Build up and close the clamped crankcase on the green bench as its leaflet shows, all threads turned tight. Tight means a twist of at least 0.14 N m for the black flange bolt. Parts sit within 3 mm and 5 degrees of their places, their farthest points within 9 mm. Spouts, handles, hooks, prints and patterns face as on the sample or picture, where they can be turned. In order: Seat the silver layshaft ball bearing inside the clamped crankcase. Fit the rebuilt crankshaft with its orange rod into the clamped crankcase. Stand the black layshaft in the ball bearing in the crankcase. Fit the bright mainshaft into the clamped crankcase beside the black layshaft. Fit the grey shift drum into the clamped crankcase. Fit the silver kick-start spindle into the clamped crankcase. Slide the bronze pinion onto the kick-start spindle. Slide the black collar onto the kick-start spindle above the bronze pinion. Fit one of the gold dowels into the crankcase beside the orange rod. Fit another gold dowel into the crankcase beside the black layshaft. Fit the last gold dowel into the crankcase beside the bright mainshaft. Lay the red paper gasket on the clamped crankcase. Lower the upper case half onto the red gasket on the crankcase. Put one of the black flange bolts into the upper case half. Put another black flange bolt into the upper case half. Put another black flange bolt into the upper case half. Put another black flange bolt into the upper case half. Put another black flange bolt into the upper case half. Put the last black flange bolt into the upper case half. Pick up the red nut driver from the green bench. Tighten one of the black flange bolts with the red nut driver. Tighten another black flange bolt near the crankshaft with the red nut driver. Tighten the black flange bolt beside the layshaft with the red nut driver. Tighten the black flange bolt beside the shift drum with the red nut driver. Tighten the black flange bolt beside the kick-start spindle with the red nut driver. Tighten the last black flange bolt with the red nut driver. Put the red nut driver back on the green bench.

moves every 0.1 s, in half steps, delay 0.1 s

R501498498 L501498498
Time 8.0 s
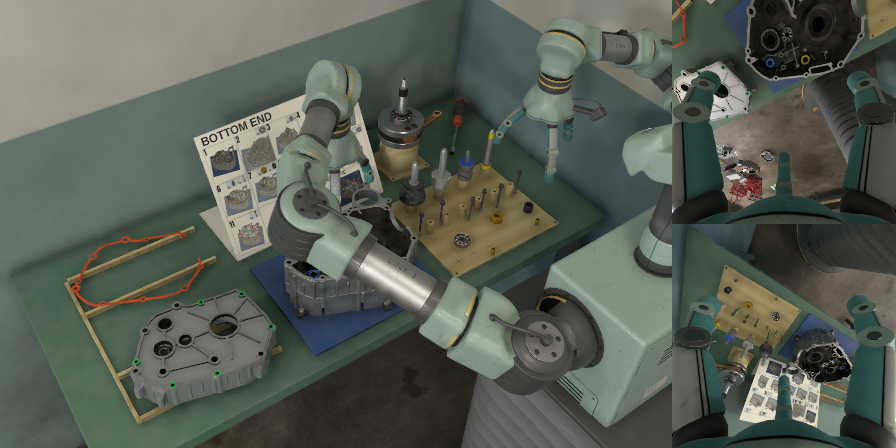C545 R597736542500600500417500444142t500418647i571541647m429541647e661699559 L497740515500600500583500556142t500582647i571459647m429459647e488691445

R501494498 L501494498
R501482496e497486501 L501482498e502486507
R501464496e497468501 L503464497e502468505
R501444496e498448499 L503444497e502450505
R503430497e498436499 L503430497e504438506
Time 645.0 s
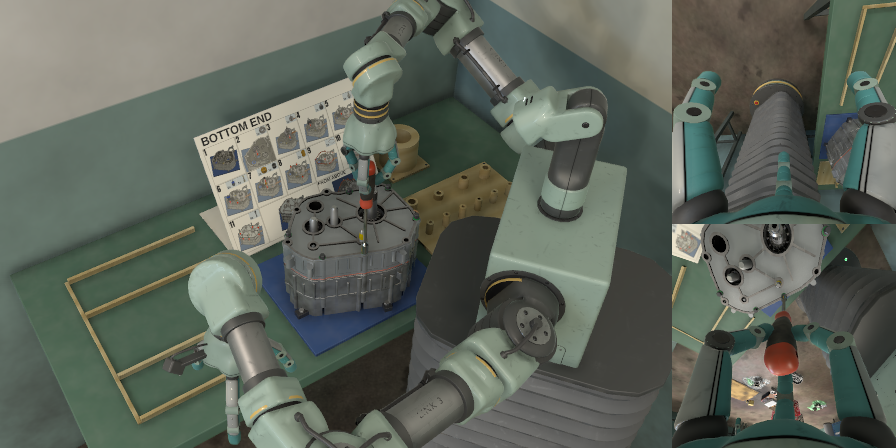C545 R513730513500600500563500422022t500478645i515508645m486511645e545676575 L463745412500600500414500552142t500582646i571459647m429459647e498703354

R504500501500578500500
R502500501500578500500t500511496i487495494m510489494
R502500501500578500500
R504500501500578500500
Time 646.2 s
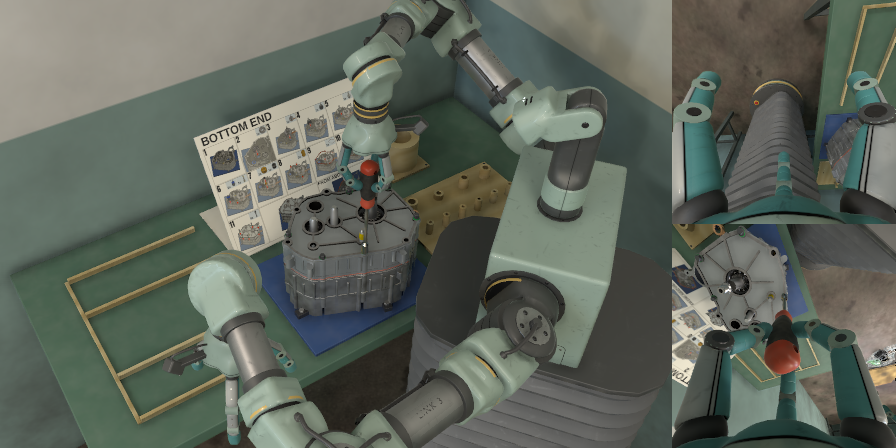C545 R513730513500600501463501407025t500477646i519507645m489514645e544677576 L463746412500600500414500552142t500582646i571459647m429459647e498703354

hold
hold
R502498501499512502500t501515494i484495493m509482492
R502498501499526502500t501515494
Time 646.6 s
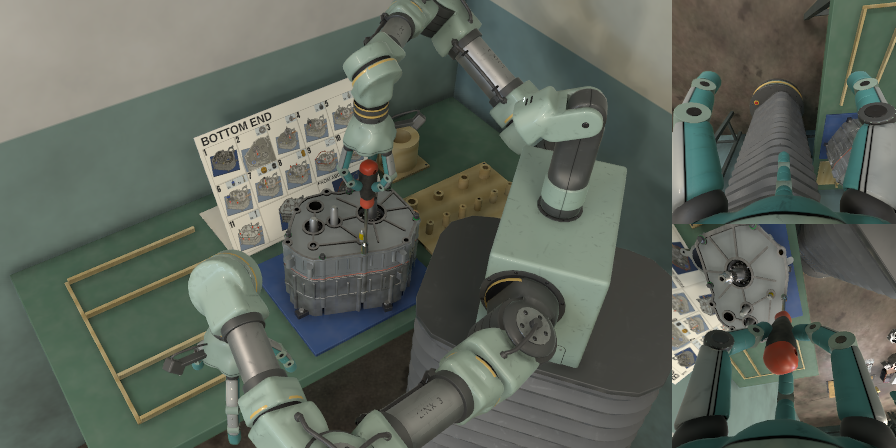C545 R513730513501600501479501402026t500476647i516510645m485513646e544677575 L463745412500600500414500552142t500582646i571459647m429459647e498703354

R504498501499536502500t501515494m509481492
R503498503500540500500t501515494m508481492
R503498503500536500500
R504498501500528500500t501514494i487495494
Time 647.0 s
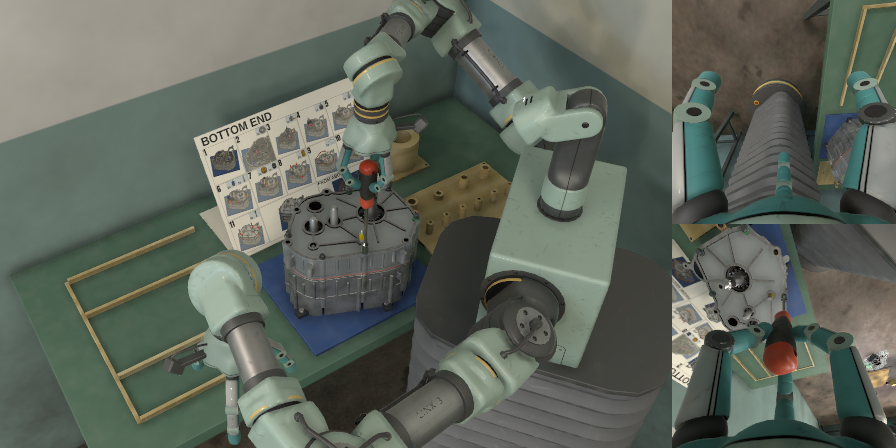C545 R513730513500600501465501406024t500477647i514509645m484511646e544677575 L463745412500600500414500552142t500582646i571459647m429459647e498703354

R504498501500522500500
R504498501500518500500
R504498501498516499500
R504498501498518499500t501516493i487494493
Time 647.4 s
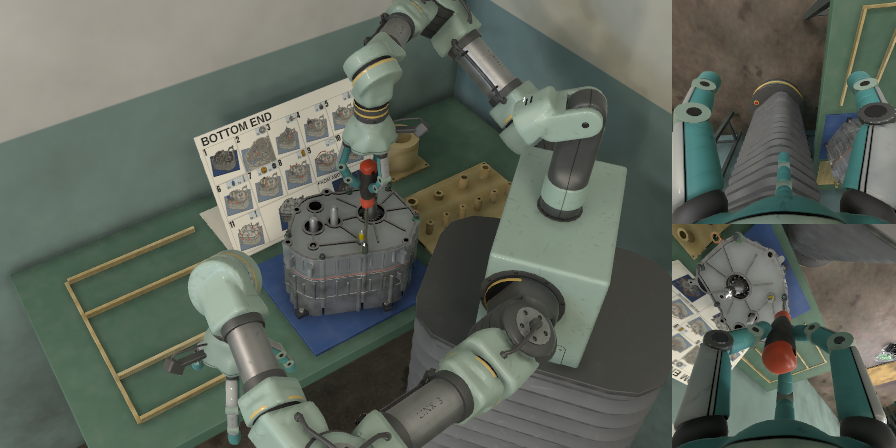C545 R513730513500600501452501412026t500475647i515509645m484512646e544677575 L463746412500600500414500552142t500582646i571459647m429459647e498703354

R504498501499524502500
R503498503499532502500
R504498501499530502500i491494495m509487494
R504498501500526500500
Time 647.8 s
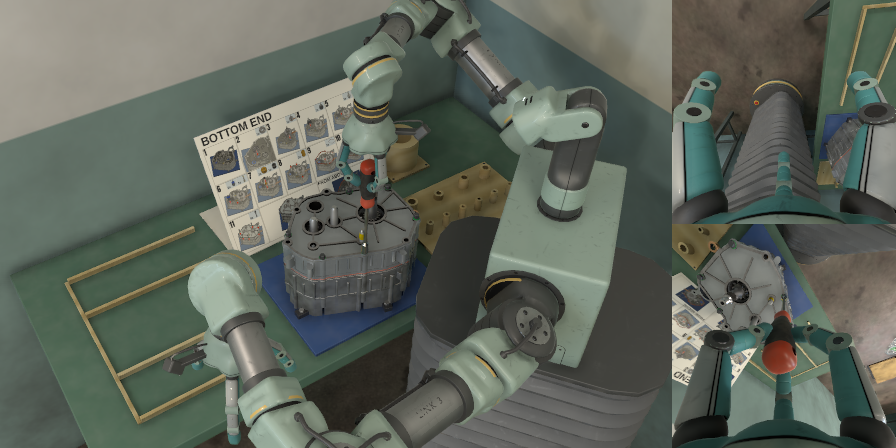C545 R513730513500600500441500419022t500477646i514508644m484509645e544677576 L463745413500600500414500552142t500582646i571459647m429459647e498703354

R504498501500520500500
R504498501500518500500t501514494i487494493
R504500501500516500500
R504500501500516500500
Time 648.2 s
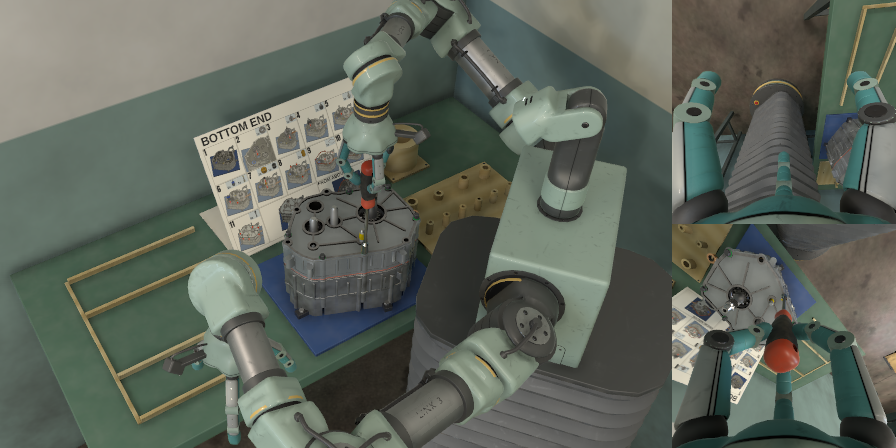C545 R513730513500600500433500425024t500477646i517509645m484509646e544677576 L463746412500600500414500552142t500582646i571459647m429459647e498703354

hold
hold
hold
hold
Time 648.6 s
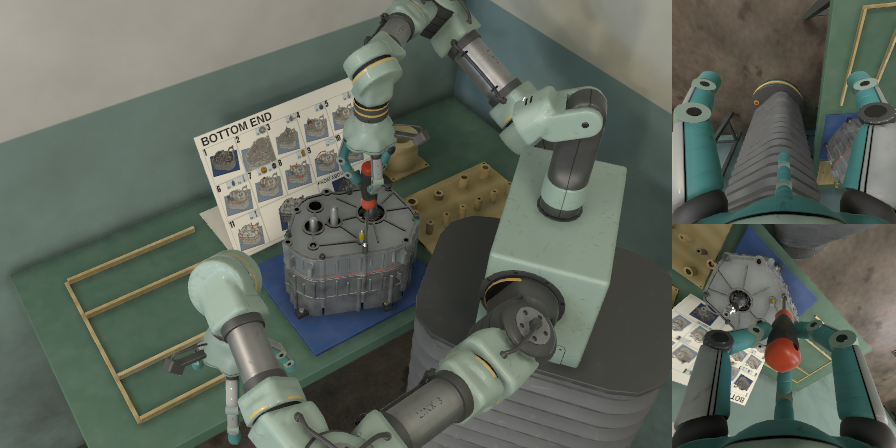C545 R513730513500600500429500430026t500476646i519509646m484510646e544677576 L463745412500600500414500552142t500582646i571459647m429459647e498703354

R504498501500500500500
Rt501515494i483493492m508487494
hold
hold
hold
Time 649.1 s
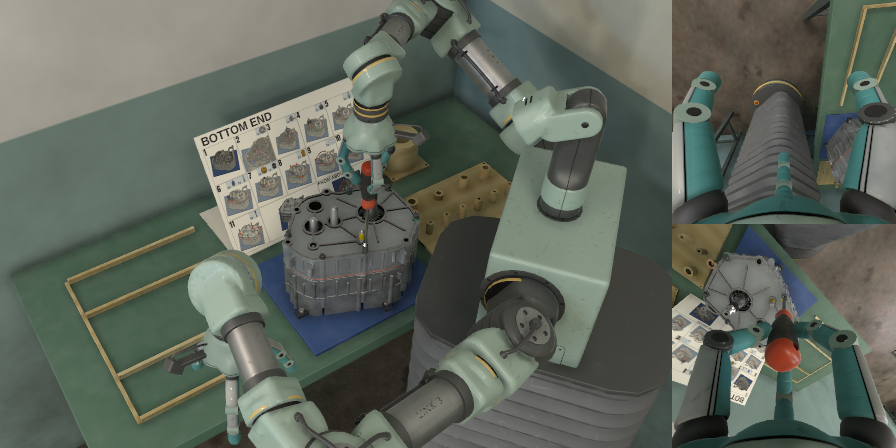C545 R513730513500600500429500429027t500476646i519509646m484510646e544677576 L463746412500600500414500552142t500582646i571459647m429459647e498703354

Rt501509497i489496496m506493497
Rt500502500i498499500m501499500
Rt500499500i501501500m499500500
Rt500498500i502501500m498501500
Rt500497499i501501499m497501499
hold
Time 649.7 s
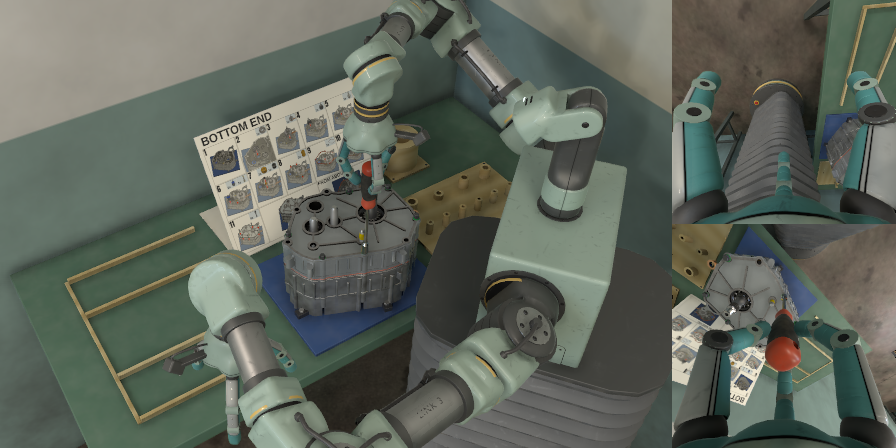C545 R513730513500600500429500429031t500473647i521510646m483511646e544677576 L463745412500600500414500552142t500582646i571459647m429459647e498703354

Rm498500500
Rt500501500i501502500m496502500
R504498501500490500500i502503501m496502501
R504500501500468500500
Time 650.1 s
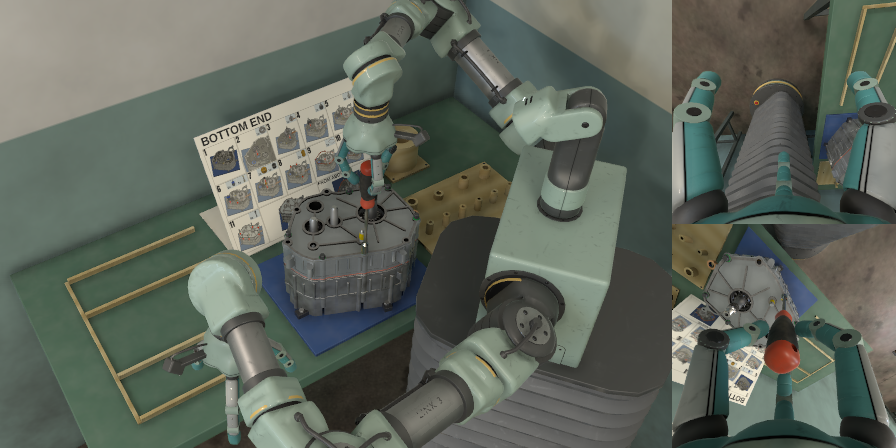C545 R513730513500600500430501429036t500473646i522511646m479513646e544677576 L463745412500600500414500552142t500582646i571459647m429459647e498703354

R504502501500444500500
R504504501500426500500m499500500
R504504501500428500500t500504500i496498500m503497500
R504502501500450500500
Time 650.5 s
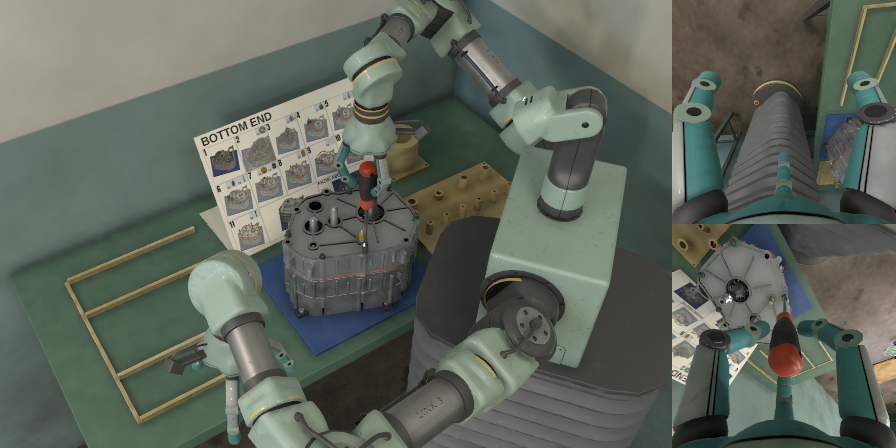C545 R513730513500600501452501412037t500473646i523513646m478513646e544677576 L463745412500600500414500552142t500582646i571459647m429459647e498703354

Rt500504500i496498500m504498500
Rt500504500i496498500m501499500
Rt500502499i497499499m504498499
Rt500505497i493496496m508495496
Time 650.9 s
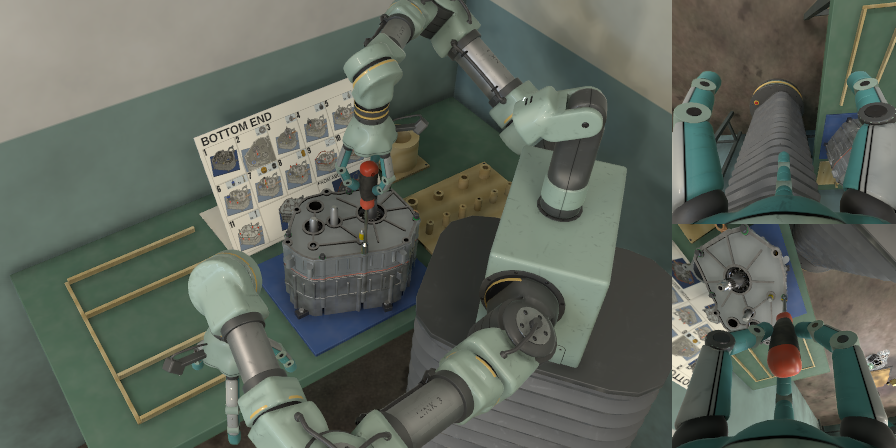C545 R513731513500600501467501406030t500477647i519511647m480512647e544677576 L463745412500600500414500552142t500582646i571459647m429459647e498703354

Rt500506497i491495495m510494495
Ri492495496
Rm509495496
hold
Ri492496497
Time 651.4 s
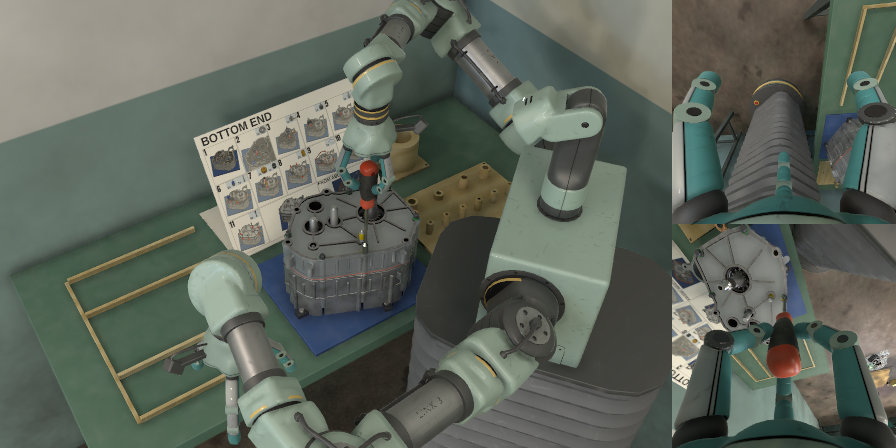C545 R513731513500600501467501406028t500477646i519510646m481511646e544677576 L463745412500600500414500552142t500582646i571459647m429459647e498703354

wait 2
R502486501
R504476501497496501500
R507464505497482501500t500506498
R511458510500462500500i494497497
R519460518500430500500t500506498m507496497
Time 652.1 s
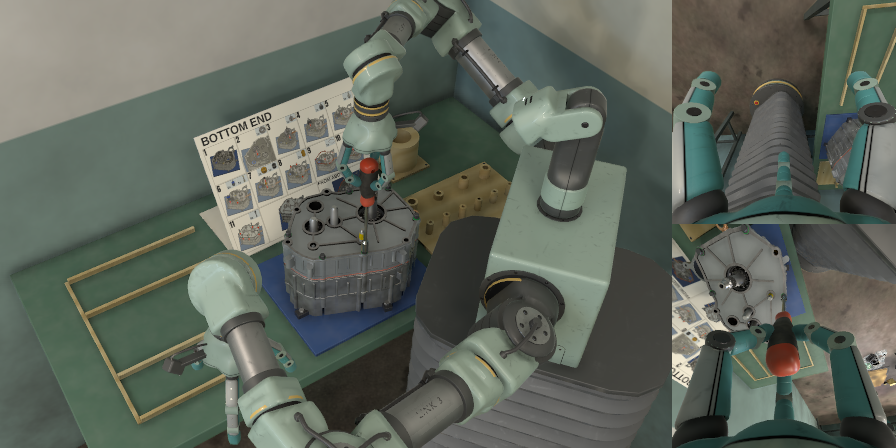C545 R513728513500600500469500405022t500479645i515509645m484510645e545676576 L463746412500600500414500552142t500582646i571459647m429459647e498703354

R526466522500398500500t500508497i492496496m508495496
R532472529500374500500t500509497i491495496m510493496
R535478532500362500500t500510496i490494495m510492495
R537482533500356500500
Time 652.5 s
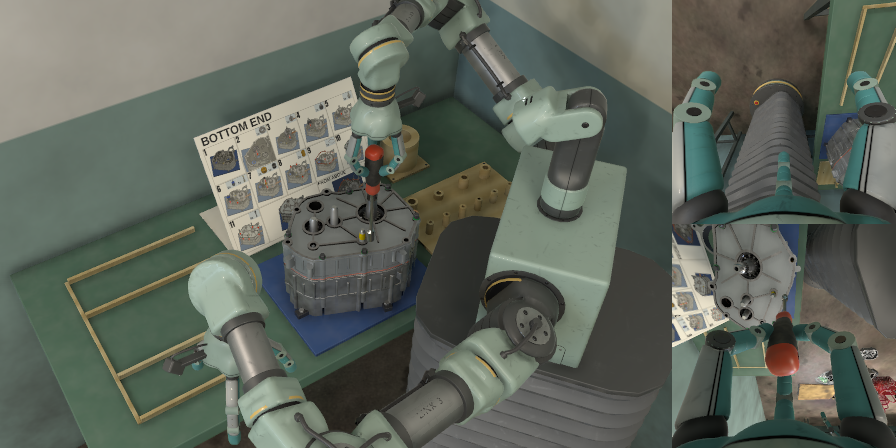C545 R516723516500600500514500401024t500478646i516509645m483510645e549673577 L463745412500600500414500552142t500582646i571459647m429459647e498703354

R537484533500352500500m511492494
R538486531500352500500
R538488531500352500500
R538490531500352500500
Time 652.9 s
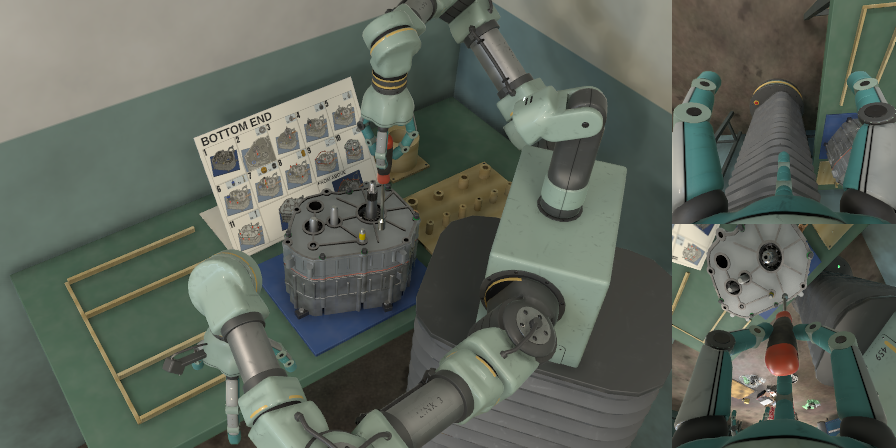C545 R521721521500600500579499439026t500477646i517510645m482511646e555673582 L463745413500600500414500552142t500582646i571459647m429459647e498703354

R538492531500352500500
R540494531500352500500
R540496531500352500500
R540498531499352502500m512490493
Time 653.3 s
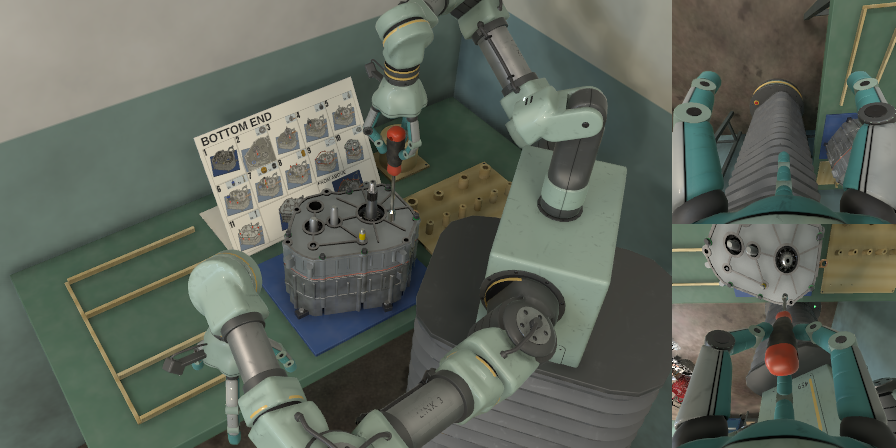C545 R526720525500600500599500514027t500477646i517510645m482511646e561673586 L463745412500600500414500552142t500582646i571459647m429459647e498703354

R540500531499350502500
R538502531500350500500
R538504531500352500500e540510523
R538506531500352500500
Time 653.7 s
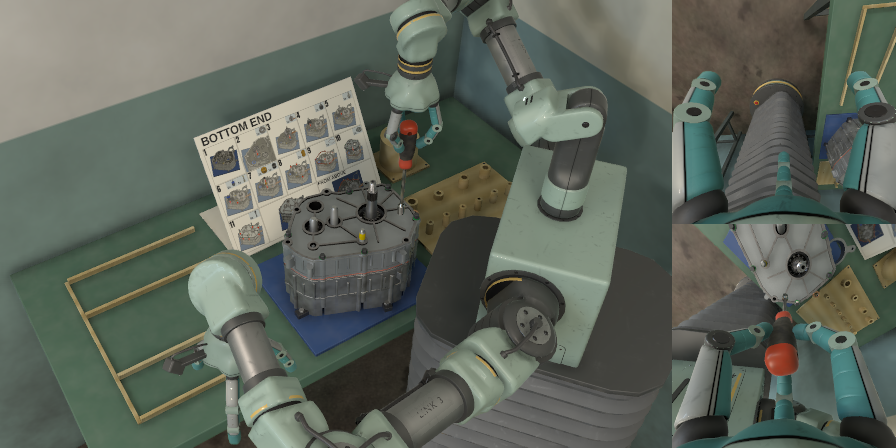C545 R532720530500600500559500581027t500477646i517510645m482511646e567675590 L463745413500600500414500552142t500582646i571459647m429459647e498703354

R538510531500354500500
R537514528500358500500
R533518527500370500500
R525522520500402500500
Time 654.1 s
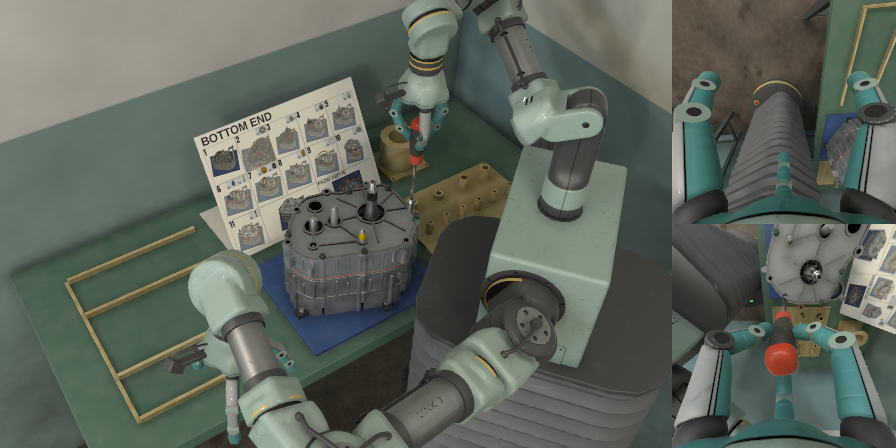C545 R538722535500600500485500599027t500477646i517510645m482511646e573677594 L463745413500600500414500552142t500582646i571459647m429459647e498703354

R517524512500436500500
R509520505
R506512502500484500500
hold
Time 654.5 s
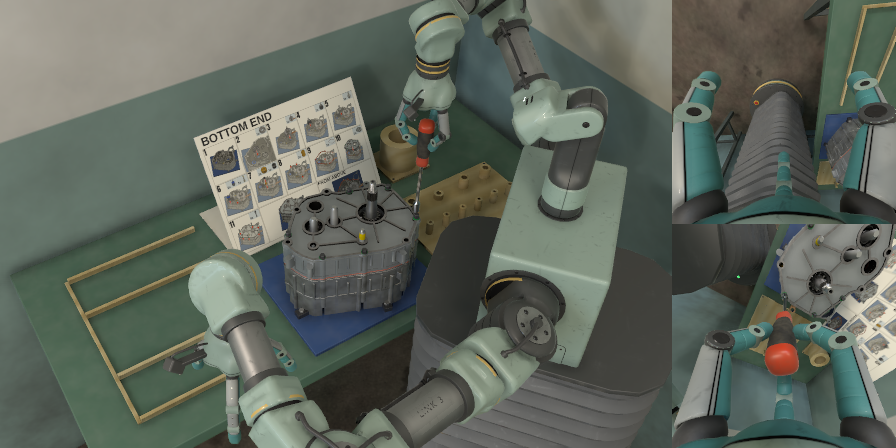C545 R540725538500600500444501583027t500477646i517510645m482511646e576680596 L463745413500600500414500552142t500582646i571459647m429459647e498703354

hold
hold
Ri490493495m512489493
hold
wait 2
